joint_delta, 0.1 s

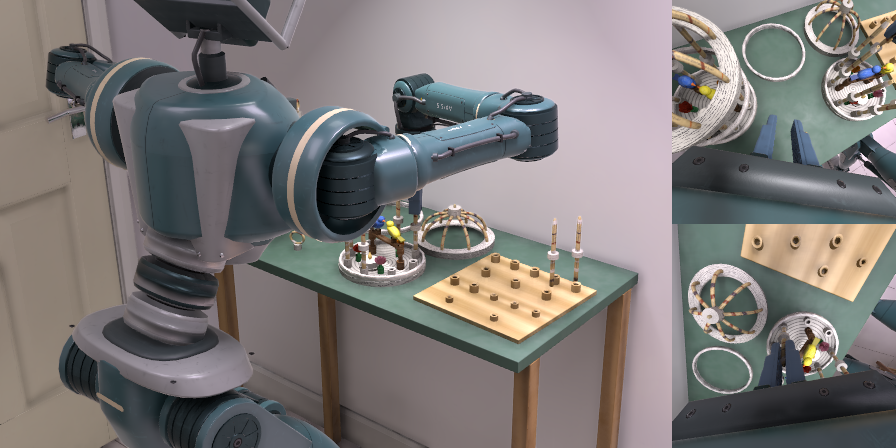R joints 92 21 -95 97 -89 85 -44, 439 -34 114, 0 1 -100, -86 -50 0, 7. L joints 91 78 -105 138 64 -51 29, 384 210 110, 43 -34 -84, -62 -79 0, 21. Torso joints 245. Base. Camera -906 -1119 864, 66 63 -41, 68 -73 -4

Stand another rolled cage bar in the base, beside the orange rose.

R491498494497491492499501 L500499500498501500499500 B500500500
